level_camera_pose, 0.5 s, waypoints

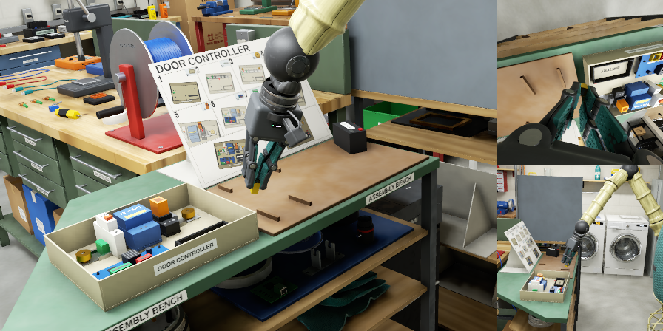R -25 376 965, -33 92 23, -93 -27 -26, 11. Camera 487, -3 35 94, 100 10 0
R494594491467592523407473474011

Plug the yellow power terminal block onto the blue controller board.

R467594470482598511417479551000
